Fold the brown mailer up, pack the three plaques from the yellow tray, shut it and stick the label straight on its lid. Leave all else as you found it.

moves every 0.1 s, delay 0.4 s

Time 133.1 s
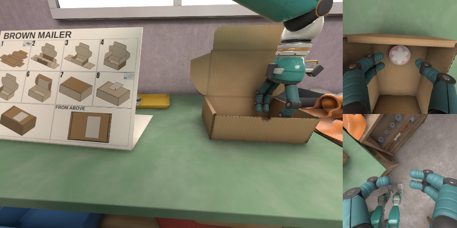C524 R615511261514596524567508426036t500473630i512526631m488526631e611451173 L571531337500600500493500400067t500542645i512459647m488459647e498452323 E546524

L434497506499483501500
L433496506499483501500e439483508
L433497505499483501500
L438496504500480501500
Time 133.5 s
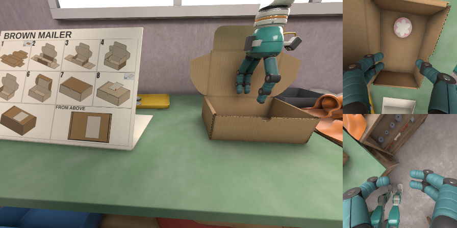C524 R615511261514596524567509426036t500473630i512526631m488526631e611451173 L552521339501600501503501400067t500543645i512458647m488458647e480441331 E546524

L445494502500475501500
L454493509499473501500
L464494524499475500500
L469497539500483500500
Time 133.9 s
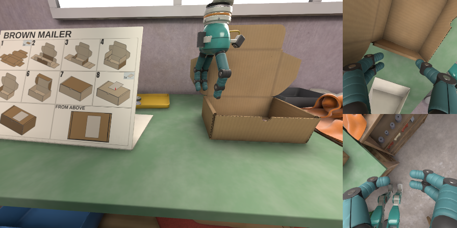C524 R615511261514596524567509426036t500473630i512526631m488526631e611451173 L523520341501600500528500404067t500543645i512458647m488458647e453434335 E546524

L470500548500492501500e482506498
L471503550500501501500e489505499
L470504550500508500500
L469503548501516500500
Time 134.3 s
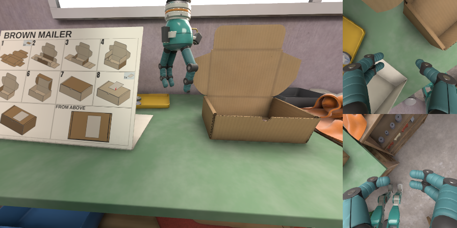C524 R615510261514596524567509426036t500473630i512526631m488526631e611451173 L501517348501600500564499423067t500543645i512458647m488458647e430436333 E546524

L469496546501523500500
L469493543501527500500
L469494539501527500500
L467496534501525500500e498503502
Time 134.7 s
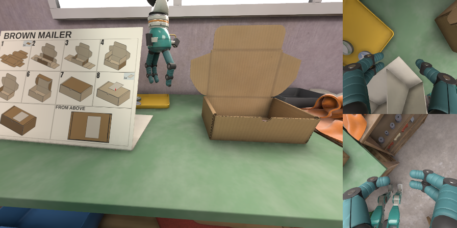C524 R615511261514596524567508426036t500473630i512526631m488526631e611451173 L488518369501600499560499420067t500543645i512458647m488458647e426439333 E546524

L466498531501522500500
L467499528501520500500
L466501527501519501500
L474500522501515500500
